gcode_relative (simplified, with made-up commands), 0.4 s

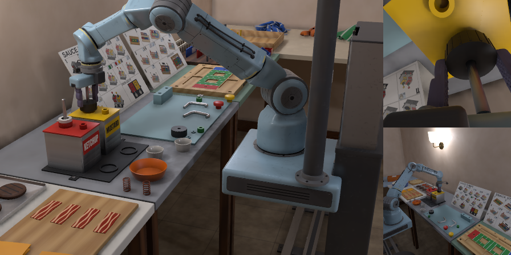R 653 80 155, 0 1 -100, 30 96 1, 52. Base. Camera -178 1432 688, 32 -87 -38, -94 -34 -1

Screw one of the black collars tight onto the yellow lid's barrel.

G91 G1 X-2.7 Y0.2 Z0.7 A0.4 B-0.2 C-5.3 S48.2
